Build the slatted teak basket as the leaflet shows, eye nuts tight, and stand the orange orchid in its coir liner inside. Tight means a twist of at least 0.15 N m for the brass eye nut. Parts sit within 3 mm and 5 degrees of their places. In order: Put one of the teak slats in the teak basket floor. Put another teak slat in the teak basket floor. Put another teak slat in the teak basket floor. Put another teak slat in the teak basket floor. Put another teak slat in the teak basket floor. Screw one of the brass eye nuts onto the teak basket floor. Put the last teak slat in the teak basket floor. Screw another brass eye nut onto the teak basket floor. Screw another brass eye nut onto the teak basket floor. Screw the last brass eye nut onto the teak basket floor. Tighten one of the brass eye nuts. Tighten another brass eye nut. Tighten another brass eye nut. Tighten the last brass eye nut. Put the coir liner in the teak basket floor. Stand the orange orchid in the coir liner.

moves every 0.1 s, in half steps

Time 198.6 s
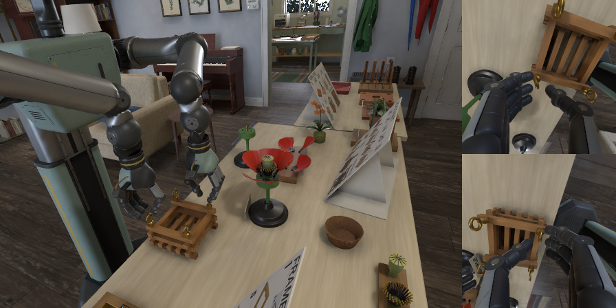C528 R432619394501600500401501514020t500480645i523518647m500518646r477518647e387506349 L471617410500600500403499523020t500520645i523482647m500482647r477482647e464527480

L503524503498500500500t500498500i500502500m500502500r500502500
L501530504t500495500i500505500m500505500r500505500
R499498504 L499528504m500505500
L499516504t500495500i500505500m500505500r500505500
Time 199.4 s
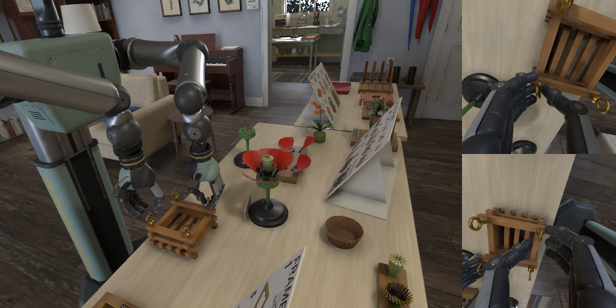C528 R432619394501600500401501514020t500480645i523518647m500518646r477518647e387506349 L471624410500600500403500524005t500512645i523491647m500489647r477491647e464531480

L497498505500526500500t500495500i500505500m500500499r500505500
L497498505500548500500t500499500i500501500m500503499r500501500
L497498505498572500500t500494497i500502498m500507498r500502498
L499498506498592500500t500490494i500504497m500510497r500504497e497474497
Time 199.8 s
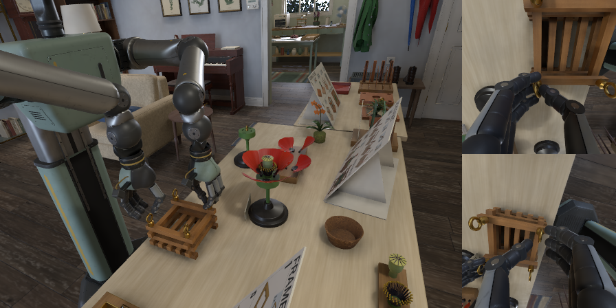C528 R432619394501600500401501514020t500480645i523518647m500518646r477518647e387506349 L471624410500600499417500556002t500508645i523494646m500488647r477494646e464529480

L501498504500608500500t500494497i500502499m500508498r500502499
L503498505500614500500m500507498
R500500502 L503498505500614500500m500505498e490468491
R501510504 L503498505500616500500t500496498i500501500m500506498r500501500
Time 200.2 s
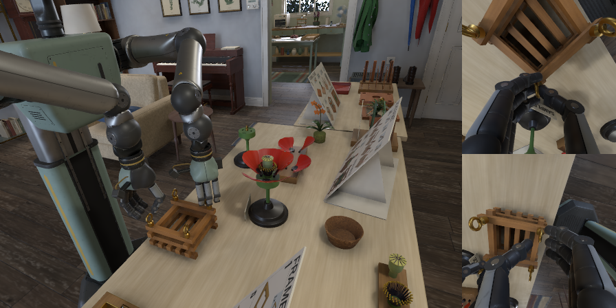C528 R432619394501600500401501514020t500480645i523518647m500518646r477518647e387506349 L471624411500600499484501599000t500506643i523496645m500491647r477496645e463522479

R503522507t500502500i500498500m500499500r500498500 L505498503500616500500t500495498m500506498
R501528506498500501500t500505500i500495500m500496500r500495500 L506498501500616500500
R501526504i500495500 L506498501500616500500m500507498e481470483
R500516502t500505500i500495500m500496500r500495500 L502498500500612500500t500495498i500501500r500501500
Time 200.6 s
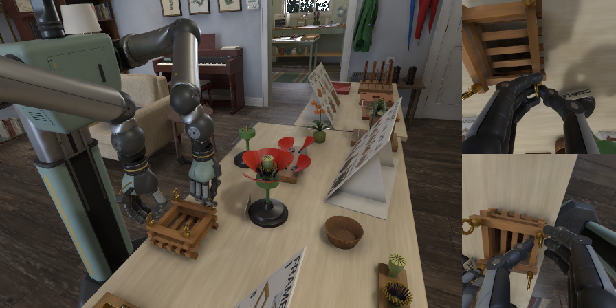C528 R432625395500600499401500514014t500483645i523515647m500515646r477515647e390510350 L472624411499600500566501575000t500505643i523497645m500490647r477497645e460515476

Rt500505500i500494500m500496500r500495500 L502498500500610500500t500496498e487486487
R498500501t500505500i500495500m500496500r500495500 L500498500500614500500t500497499e494500492
R500498502500502500500t500505500i500494500m500496500r500495500 L500500498498612500500e499510496
R500498502500512500500t500505500i500494500m500496500r500495500 L499500498498614500500t500495498e501514496
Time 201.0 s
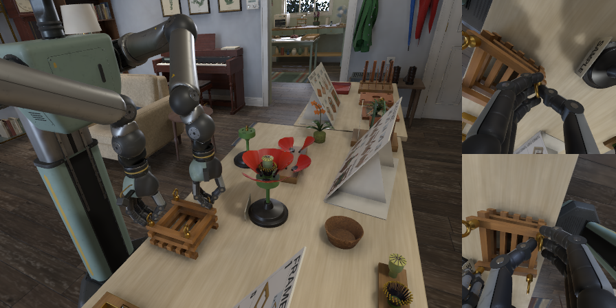C528 R432626395500600499401500514005t500488645i523509647m500511646r477509647e390511350 L473624410499600500600501502000t500505644i523498645m500491647r477498645e458513475

R501496502500524500500t500505500i500495500m500496500r500495500 L498500500500616500500e501514496
R500498500500544500500t500505500m500496500r500496500 L496500499500616500500t500496498e497510493
R500498498500566500500m500495500 L496500499500616500500t500495498m500508498e497506495
R498498500500586500500t500503498i500498499m500498499r500499499 L496498499498614500500i500501500r500501500e499508496
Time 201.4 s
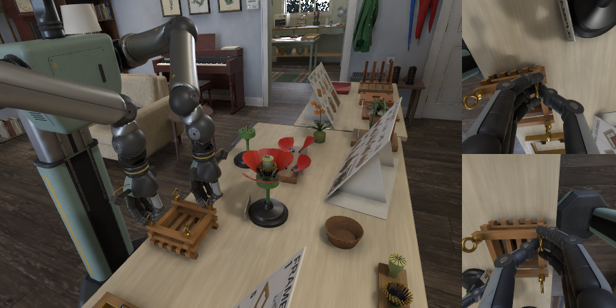C528 R432626395500600500410500544000t500493645i523505647m500509647r477505647e390512349 L473624409499600500567501426000t500505644i523498645m500491647r477498645e458515474

R498498500500602500500t500508496i500495498m500495498r500496498 L494500499498616500500t500494497m500508497e500508498
R498500500500608500500t500514492i500492496m500491495r500493496 L494500501498618500500t500493497m500509497e500506498
R498500500500608500500t500516491i500492496m500490495r500493496 L494500501498616500500t500495498m500508497e500506498
R498498501500610500500i500493497m500489495r500494497 L493500503500616500500t500496498e500506498
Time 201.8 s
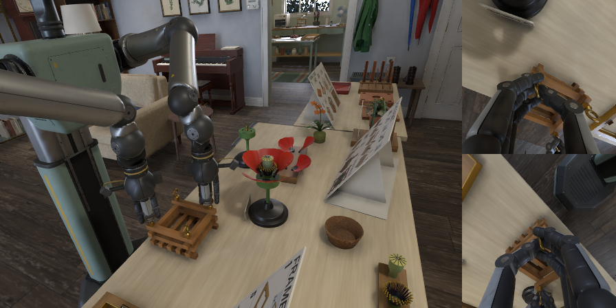C528 R432626394500600500467500595000t500497643i523498644m500510647r477499644e388516347 L472624409500600500487500401000t500505644i523499645m500491648r477499645e458515474

R495498503500610500500 L491500502500616500500t500498499i500499501m500507498r500499501e502508500
R497498503500610500500r500498500 L493500504498618500500
R497496503500608500500e497514495 L493500504498616501500t500497498i500499500m500508497r500499500e500500500
R497496503500608500500 L495500505500614502500
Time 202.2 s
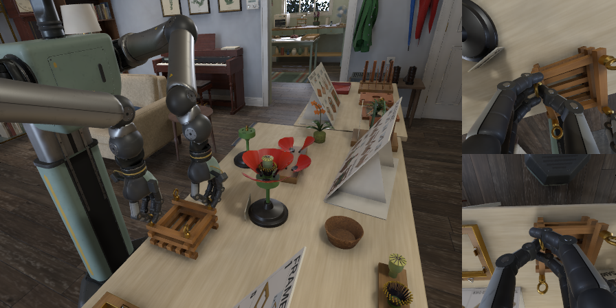C528 R431626394500600500538500593000t500498643i523494642m500510647r477496642e387519345 L471624409501600500422500438000t500505644i523498646m500490648r477498646e458514475

R499498506500608500500 L495502505500612502500
R501498506500610500500t500513493e504514501 L494500507500600500500
R501496506500610500500 L494500507500578500500t500497499m500506498
R501496506500610500500m500488496 L497500505500530502500t500499500m500503499
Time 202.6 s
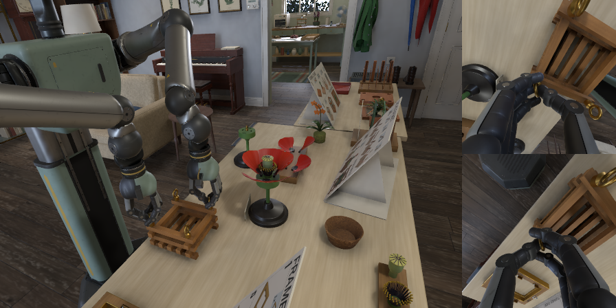C528 R430626394500600500593500536000t500497643i523494642m500510647r477496643e386522344 L471624410501600500400501509000t500505643i523498645m500490648r477498645e455509473

R503498507500606500500e504514501 L498502501500484502500t500501500m500501500
R503498507500594500500 L498502501500462502500i500499500m500499500r500499500
R503496507500572500500t500511494m500490496 L498500501500456500500t500502500
R503498505500528500500t500504498m500496499e502514500 L500500502500456500500t500502500i500498500m500499500r500498500
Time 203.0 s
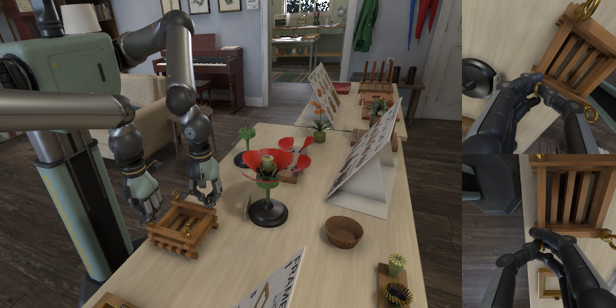C528 R430626395500600500592500460000t500498643i523494642m500510647r477496643e386525344 L471624410500600500400500496000t500506644i523497645m500488648r477497645e456511473

R504498501500484500500t500499500m500500499 L500498502500456500500t500503500i500496500m500498499r500496500
R502498500500462500500t500498500i500504501m500501500r500504501 L498490501500454500500t500507501i500491501m500495499r500491501
R500496502498456500500t500494501i500512503m500504500r500510503 L500480502500448500500t500510501i500488501m500492498r500488501
R498496501498456500500t500494500i500512502r500511502 L501472502500432500500t500509501m500495499
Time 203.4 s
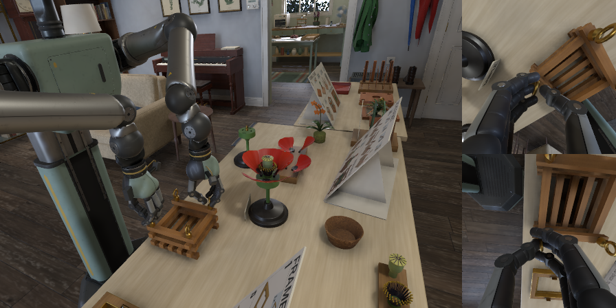C528 R431626395500600500597500475000t500495644i523495643m500511647r477497643e386525344 L471623410500600500406500467007t500510644i523492646m500486647r477492646e458513475

R498496501500458500500t500491500i500513502m500506499r500512502 L501472502500416500500
R498488501500456500500t500490501i500513502m500508500r500512502 L500480502500402500500t500504500m500501500
R500478502500448500500i500511502m500506500r500510502 L501488504500390500500
R500474502500432500500t500494501m500502500r500507501e498474501 L501494504500388500500i500499500r500499500
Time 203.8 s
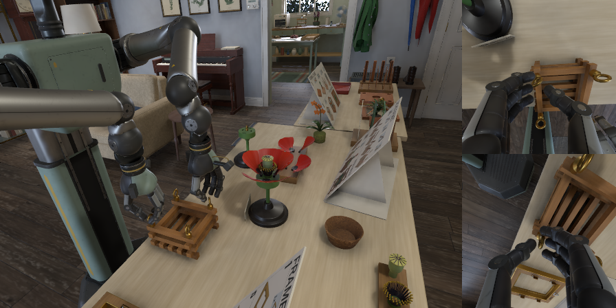C528 R431623395501600500599499514016t500485644i523512646m500519647r477512646e386524344 L471618410500600500455500411018t500517645i523484646m500482646r477484646e461516478

R500474502498416500500e502452509 L501496504500386500500m500501500
R501478502498402500500m500498499r500502500e507448514 L499498504500386500500
R501486504500394500500m500497500e505466512 L499498504500384500500e501518496
R501494504500392500500i500501500e504484507 L500498502502386500500e497508493
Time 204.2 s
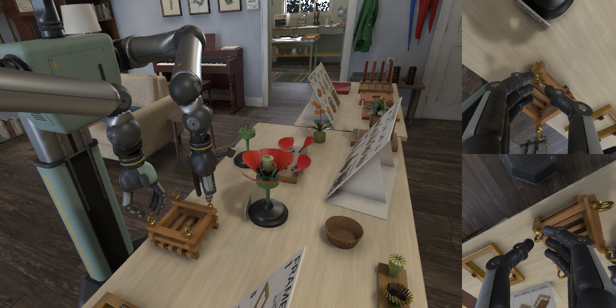C528 R431619395501600500567500574018t500482645i523516646m500518646r477516646e386515346 L472618410499600500538500407017t500518645i523484646m500483646r477484646e463521479

R500498502498390500500 L500498502502386500500e497504495
R500498500498392500500e503500503 L499500504500388498500e500500498
R500498502500390500500 L499498504500386498500e499500498
R499498504500390500500 L499498504500386500500e500508498
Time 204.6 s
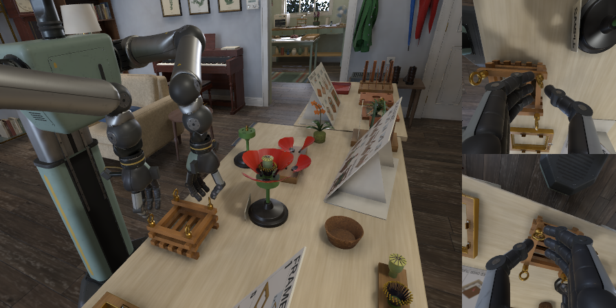C528 R432619395501600500492500600017t500482645i523516646m500516647r477516646e386513346 L472618410500600500594500467017t500518645i523484646m500483646r477484646e463521479

R499498504498390500500 L499498504500386500500e500504500
R501498504498390500500 L499498504500384500500e500502500
R499498504498392500500 L497498503500386500500e500502500
R499498504500392500500 L497498503500388500500e500502500
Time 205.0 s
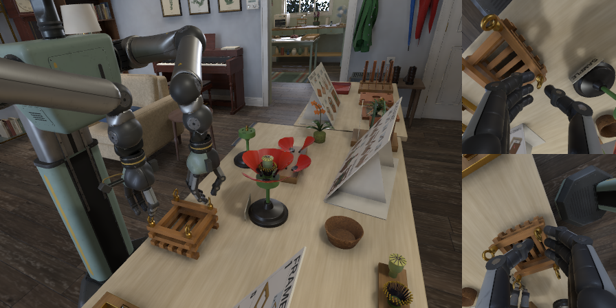C528 R432619395500600499421501562017t500482645i523517646m500516647r477516646e387510348 L472618410499600499586501550017t500518645i523484646m500483646r477484646e463522480

R499498504500390500500 L499500504500388500500e500508498
R499498504500390500500 L499498504500386500500e500506498
R499498504498390500500 L499498504500386500500e499500498
R499498504499390498500 L497498503500386500500e497500495
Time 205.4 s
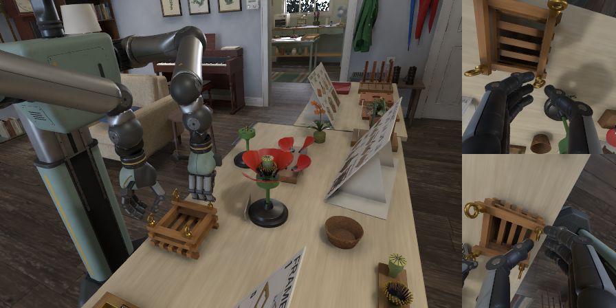C528 R432619395500600499401500484017t500482645i523517646m500516647r477516646e388506350 L472618410499600499520501598017t500518645i523484646m500483646r477484646e463522480

R497498503500390498500 L497498503500386500500e499502498
R497498503500388500500e501496502 L497502503500384500500e499502498
R498498501498390500500e501514496 L498506501500386500500e499510496
R498498501500392500500 L498512501500392500500
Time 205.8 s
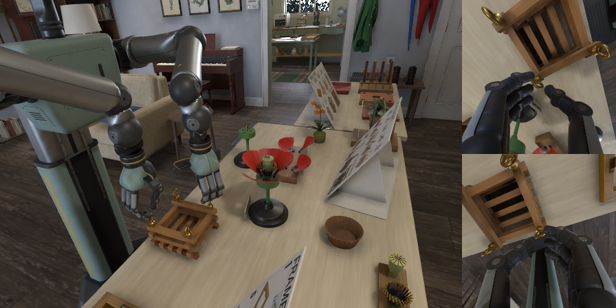C528 R432619395501600499444500417017t500482645i523517646m500516647r477516646e388506350 L472618410500600499440500580017t500518645i523484646m500483646r477484646e463522480

R497500503500390500500 L498522501500396500500t500499500m500501500
R499502504498392500500e504504501 L497524503500416500500t500496500i500504500m500504500r500504500
R499504504498390500500e505518497 L497524503500438498500m500500501
R498512501500394500500 L498514501500468498500t500496500m500499500
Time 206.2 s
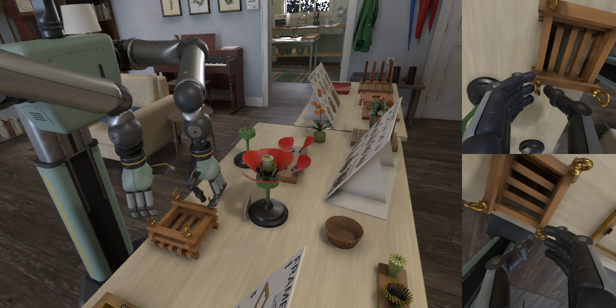C528 R432620395500600499523499403017t500482645i523517646m500516647r477516646e388507350 L472624410500600500404500528013t500516645i523486646m500485647r477486646e464530480

R498522501500400500500t500502500i500499500m500498500r500499500 L498504501500490500500t500496500i500504500m500498500r500504500
R498526501500418500500t500505500i500496500m500494500r500495500 Lt500496500i500504500r500504500
R499524504500438500500m500499500e519492517 Lt500496500i500504500r500504500
R497514503500466500500t500505500i500496500r500495500e513482515 Lt500496500i500504500r500504500
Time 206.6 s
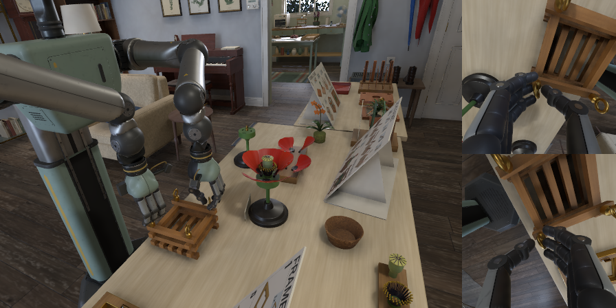C528 R431625395500600499575500434011t500485645i523514646m500514647r477513647e391507352 L471624410500600500403500523011t500512645i523490646m500483647r477490646e464531480

R500502502t500505500i500495500r500495500 Lt500496500i500504500r500504500
Rt500505500r500495500 Lt500496500i500504500r500504500
R500498502500500498500t500505500i500495500r500495500 Lt500498500i500501500m500501500r500501500
Rt500505500i500495500r500495500 Lt500496498i500502499m500504499r500502499
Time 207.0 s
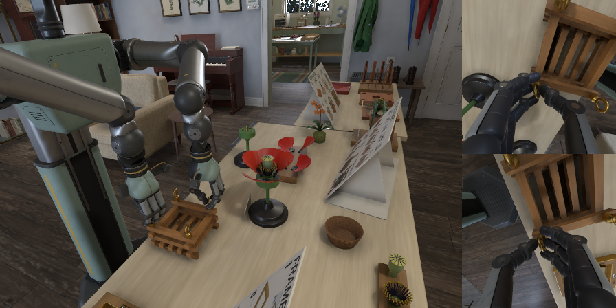C528 R431626395500600499579499438008t500490645i523510646m500515647r477509647e391506352 L471624410500600500403500524008t500508645i523494646m500483647r477494646e464531480

Rt500504500i500495500r500496500 Lt500491496i500505498m500507498r500505498
R500498502500502500500t500503499i500499500m500497500r500499500 Lt500485493i500508497m500510497r500508497
R499498504500510500500t500508496i500498498m500494498r500497498 Lt500486493i500508497m500509497r500508497
R497498503500524500500t500513493i500495497m500491497r500494497 Lm500509497
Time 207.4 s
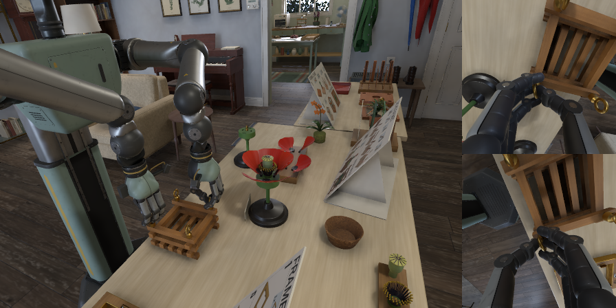C528 R431626395501600500577499436002t500494645i523506646m500513647r477505646e391506352 L471624410500600500403500524000t500501642i523500644m500487646r477500644e464531480

R497498503500546500500t500514492i500494497m500492497r500493497 Lt500490494
R499498504500568500500t500506497i500498499m500495498r500498499 Li500502499r500502499
R499498504500588502500 Lt500494497i500499501m500507498r500499501
R501498504500604502500m500494498r500501500 Lt500495497
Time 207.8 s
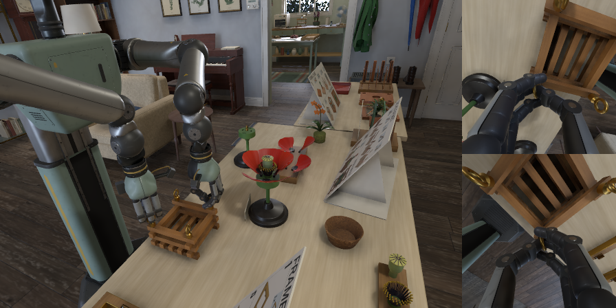C528 R431626396501600500539499408000t500498642i523502644m500513646r477500644e391509351 L471624410500600500403500524000t500501642i523503643m500487646r477503643e464531480

R501498504500612502500t500503499i500501501m500495499r500501501e503516497 L499498504500510500500
R500498502500612500500t500504498m500494498 L497498503500524500500t500493497
R500498502500612500500t500506497i500499500m500493498r500499500 L497498505498546500500i500501500r500501500
R500498500500612500500t500508496i500497499r500497499 L497498505498570500500t500492496m500508498e498476500
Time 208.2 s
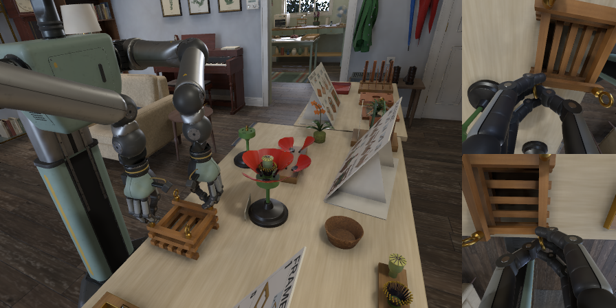C528 R432626396501600500457500409000t500498643i523503645m500512646r477501645e390513349 L471624410500600499409501542000t500501642i523502644m500487646r477502644e464530480

R500498498500612500500t500510494m500492497r500496498e499516496 L499498506500590500500t500491495i500502499r500502499
R499498498500612500500t500512493i500496498m500491496 L501498506500606500500t500490494i500502499m500510497r500502499
R499498498500614500500r500497498 L503498507500614500500t500489494
R498498500502612500500t500512493i500497499m500490496 L503498505500616500500i500502499m500511496r500502499
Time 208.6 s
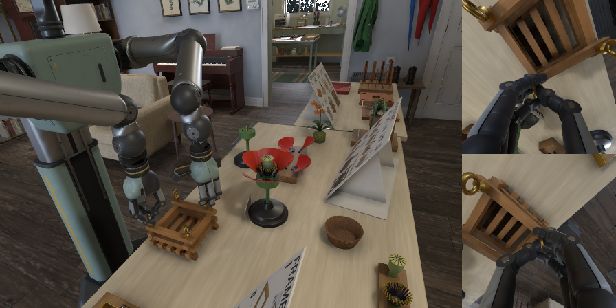C528 R432626395501600499408500461000t500498642i523500643m500512646r477498643e389517347 L471624411500600499453501588000t500500642i523503643m500487646r477503643e463523479

R499496498502610500500e497514497 L503498505500614500500
R499496498500614500500r500499500 L503498503500616500500
R498496500500612500500 L503498503502614500500m500512496e480472479
R496496499500614500500 L502498500502618500500
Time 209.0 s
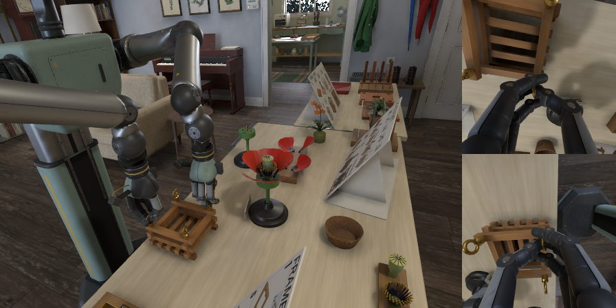C528 R432626394500600500414500552000t500500642i523497643m500513647r477496643e388520346 L472624411499600499545501589000t500500642i523505642m500486647r477505642e461517477

R496498499500610500500t500511494 L500498500500614500500
R498496500500610500500 L500498500500612500500e487488487
R497496503500608500500 L498498500500610500500e492500490
R499496504500610500500m500488496r500499500 L498498500500614500500t500489494e496510491
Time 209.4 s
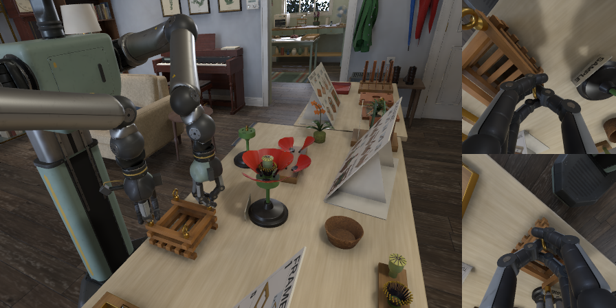C528 R431626394500600500479500598000t500501642i523497643m500513647r477496643e386524344 L473624410499600500597501526000t500500642i523505642m500487646r477505642e458513475

R499498504500612500500 L494498499500616500500e497510493
R499498504500612498500e500502500 L493498496498616500500e497510493
R499496506500612498500t500511494i500499500e505488503 L491498496498616500500i500501500r500501500e499512496
R501496506500612500500 L490498498500616500500e501514496
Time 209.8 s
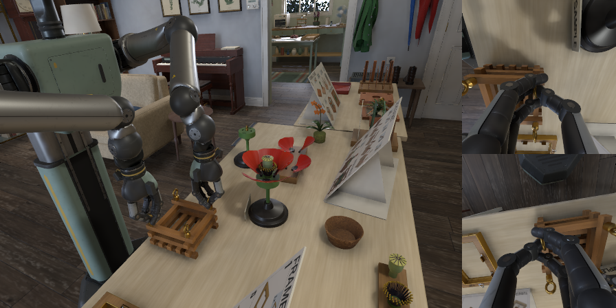C528 R430626394500600500558500581000t500500642i523497643m500512646r477495643e385524344 L473624410500600500582500443000t500500643i523505642m500487646r477505642e458515474

R503496507500614500500 L492500498500616500500t500488493e499510496
R501498506500612500500e505502503 L490500498500614502500e497506495
R502498509500614500500t500513493r500499500e511490507 L490500500500616500500e499506498
R502496509500612500500e511494507 L491500502498616500500e502508500
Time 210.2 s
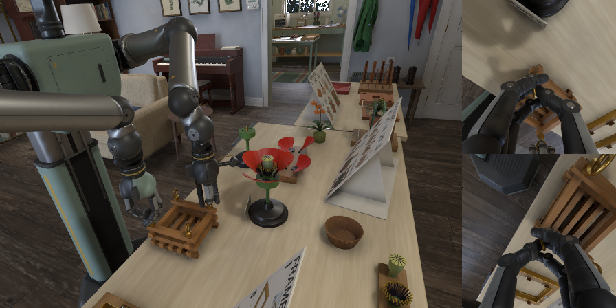C528 R430626395500600500599500511000t500500643i523496643m500512647r477495643e386524344 L472625409500600501511501401000t500499642i523506642m500487647r477506642e458515474

R504496507500598500500m500489496e505504503 L491500504498616501500e505510503
R503498505500576500500t500511494m500490497 L491500504500614502500e502506500
R503498505500534500500t500504498m500495499e502516500 L493500504500616500500e499500498
R503498503500488500500t500499500m500499500r500501500 L495500505498616500500e498494500
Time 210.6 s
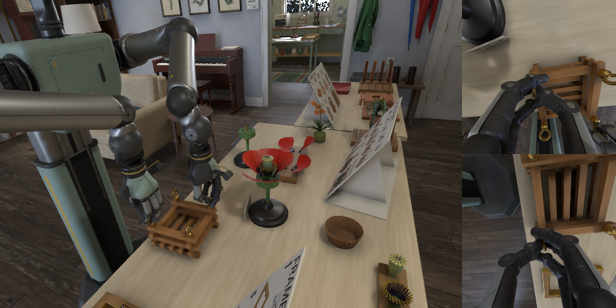C528 R430626395500600499591499458000t500500643i523496643m500513647r477494643e386526344 L471625409500600501432501427000t500499642i523506642m500486647r477506642e458515474

R503498503500476500500i500501500m500500499 L497500505498616501500m500513496
Rt500498499i500503500m500501499r500503500 L499500504498614501500
Rt500498499r500503500 L499500504498600501500
Rt500497500i500504501m500502500r500504501 L497500503500580502500t500491495m500511497
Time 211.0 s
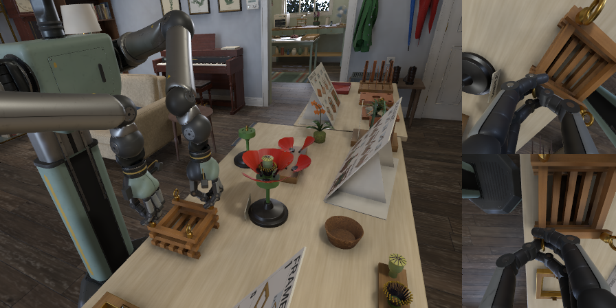C528 R431626395500600499595500468000t500497643i523498643m500514647r477496642e386526344 L471625410500600500400500500000t500499642i523506642m500486647r477506642e456510473

Rt500491501i500509502m500505500r500510502 L500500502500536500500t500496498m500505499
Rt500485501i500514503m500509500r500516503 L500500500500488500500t500501500m500500499
Rt500486501i500514503r500516503 L500500500500462502500i500499500m500499500r500499500
Rt500491501i500511502m500504500r500512502 L500500502500456502500t500506501i500492502m500497500r500492502
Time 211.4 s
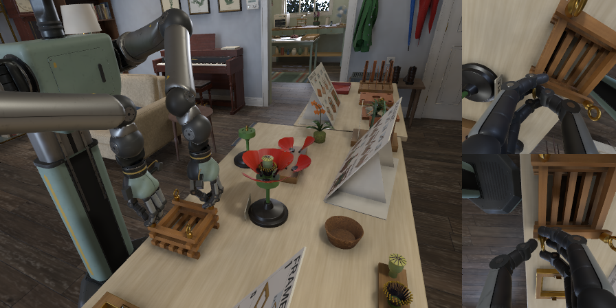C528 R431626395500600500595500468017t500486644i523510645m500521647r477509645e386526344 L471625410500600500400500504000t500500643i523506642m500485647r477506642e455510473

L500498502500458500500
R498498501m500498500r500504501 L500496502500458500500t500507501i500491502m500496500r500491502
R498498501500486500500m500497500 L498488501500454500500t500510501i500489502m500494500r500489502
R498498501498468500500m500497500 L500480502500450500500t500512501i500487502m500492500r500487502
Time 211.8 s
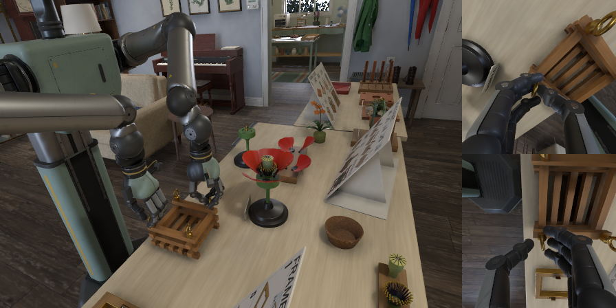C528 R431626395500600500596500472021t500483645i523516646m500521647r477516646e386526344 L471624410500600500404500471008t500507644i523496645m500481647r477496645e457512474

R500498502498460500500m500497500 L500474502500436500500t500511501i500488502m500494500r500488502
R500496502500458500500m500497500 L500472500500418500500m500498500
R500488502500456500500m500497500 L501478502500404498500m500501500
R498480501500450500500e500480502 L501486504500392498500i500498500r500498500
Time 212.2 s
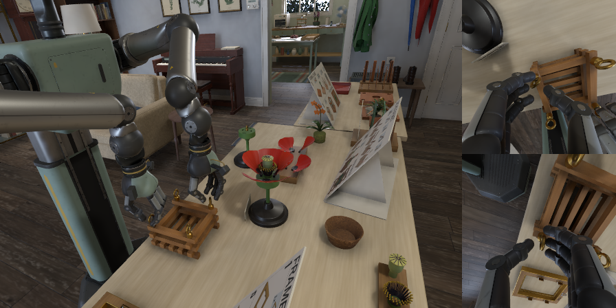C528 R431625395500600499600500503018t500482645i523516646m500518647r477516647e386525344 L471619409500600500436500423023t500517645i523485646m500476647r477485646e459514476

R498474501500434500500e498474501 L501492504500386500500m500503500
R500472502500418500500e494474499 L501498504500386500500m500503500
R500478502498404500500e501480504 L501500504500386500500m500503500
R501486502498396500500e503480505 L500498502500388500500m500503499
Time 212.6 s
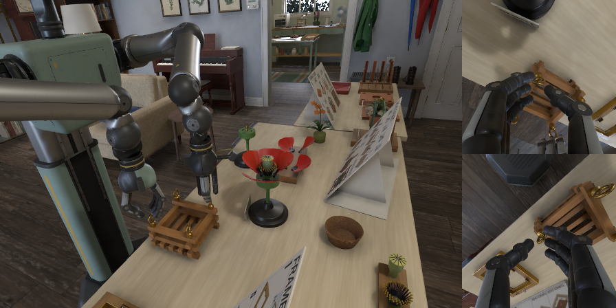C528 R431620395501600499582500558017t500482645i523516646m500517647r477516647e385520344 L472618410500600500515500401021t500518645i523484646m500479647r477484646e462520479

R503492503500390500500e505484505 L498498501500386500500m500503500e500516498
R501496502500392500500e505488505 L499498504500386500500m500503500e497498497
R499498504498390500500 L499498504500384500500e497498495
R499500504498390500500 L497498503500386500500m500502500e499510496
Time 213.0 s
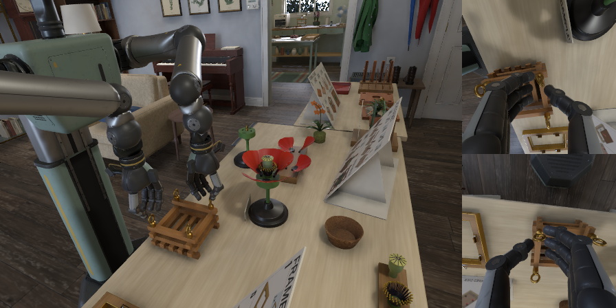C528 R431620395501600500515500599017t500482645i523516646m500517647r477516647e386516345 L472618410499600500584500446018t500518645i523484646m500482647r477484646e463521479

R501498502498388500500 L499498504500386500500e499504498
R501498504500390500500 L501500504500386500500e499502498
R499498504500390500500 L499498504500384500500e499502498
R500498502498390500500 L497498503500384500500e500506498
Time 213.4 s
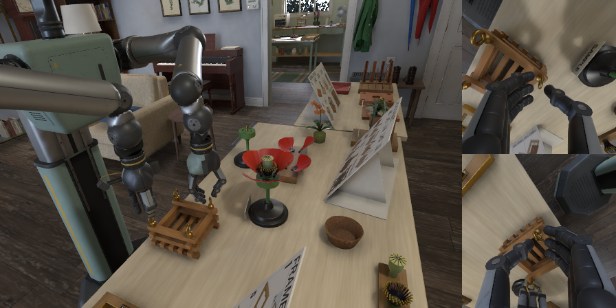C528 R432619395501600500437500578017t500482645i523516646m500517647r477516647e386513347 L472618410499600499596501528017t500518645i523484646m500484647r477484646e463522480

R497500503498390500500 L497498505500386500500e500508498
R499498504500388500500 L499498504500386500500e499502498
R499498504500392500500 L499498504500388500500e497500495
R499496504500392500500 L497498503500386500500e499502498
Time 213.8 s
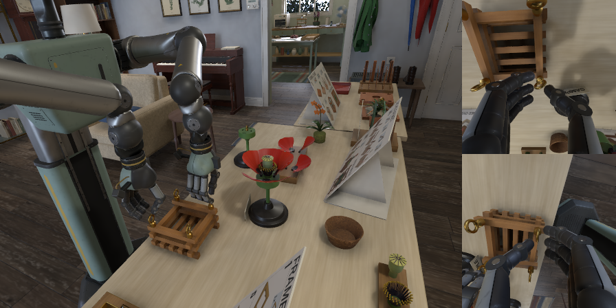C528 R432620395500600500400500507017t500482645i523516646m500517647r477516647e387510348 L472618410500600500542501591016t500518645i523484646m500484647r477484646e463522480

R497498503498390500500 L497498503500386500500e499502498
R499500504499390498500 L499498504500388500500e499502498
R499498504500390500500 L498500501500386500500e499502498
R499498504500392500500 L498506501500386500500e499504498
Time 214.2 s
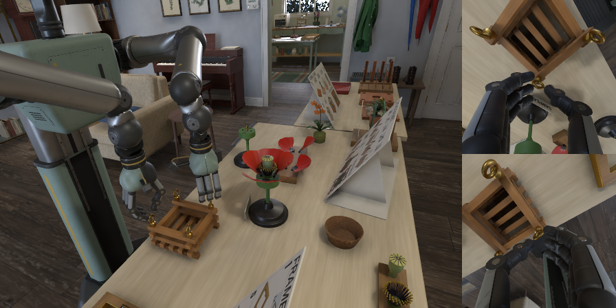C528 R432620395501600499421500439017t500482645i523516646m500517647r477516647e388507350 L472618410500600499469500595016t500518645i523484646m500484647r477484646e463522480

R497498503500392500500e502502500 L498512501500390500500
R497498503500388498500 L498518501500394500500i500501500m500501500r500501500
R498500501500392498500 L497526503500416500500t500496500i500504500m500505500r500504500
R498504501498392500500 L497526503500436498500m500501500
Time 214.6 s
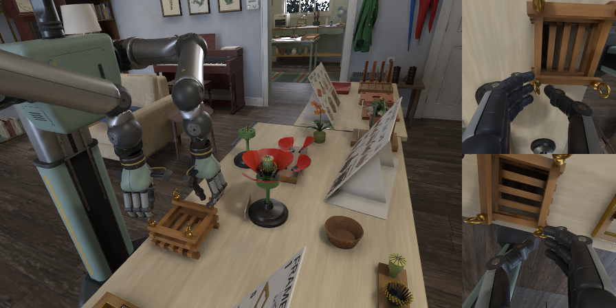C528 R431620395501600500499500400017t500482645i523516646m500517647r477516647e388506350 L472622410500600500408500539016t500517645i523485646m500483647r477485646e464528480

R497512503498392500500 L497516503500462498500t500496500i500505500r500505500
R497520503498396500500m500498500r500499500e516498512 Lt500496500i500505500r500505500
R499524504500414500500t500504500i500496500m500495500r500495500e518500512 Lt500496500i500505500r500505500
R498524501500438500500m500499500 Lt500496500i500505500r500505500
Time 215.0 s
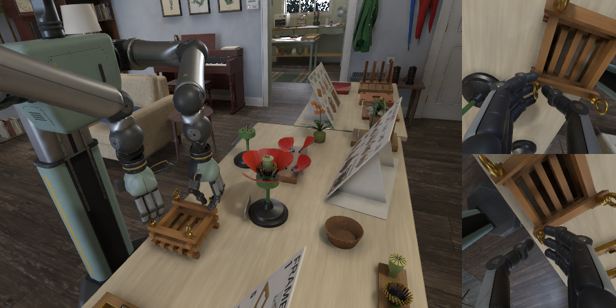C528 R432624395501600499568499426016t500483645i523516646m500517647r477516647e391505352 L471625410500600500403500523011t500513645i523490647m500484647r477490647e464531479

R498518501500464500500t500504500i500496500r500495500 Lt500496500i500505500r500505500
Rt500504500i500495500r500495500 Lt500496500i500504500r500504500
R498498501500498500500t500504500r500495500 Lt500496500i500503500r500503500
Rt500504500i500496500r500495500 Lt500499500i500501500m500502500r500501500
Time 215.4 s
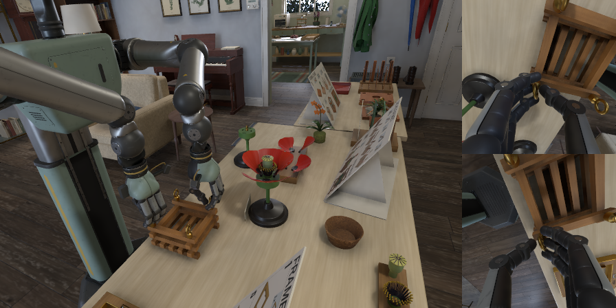C528 R431626395500600499579499438011t500487645i523510646m500516647r477510647e392506353 L471625410500600500403500523007t500508645i523495647m500484647r477495647e464531479

Rt500504500i500495500r500494500 Lt500495498i500502499m500504499r500502499
Rt500504500i500495500 Lt500490494i500505497m500507497r500505497
R499498504500506500500t500504500 Lt500485492i500508496m500510496r500508496
R499498504500516500500t500501499i500499499m500498499r500498499 Lt500488493
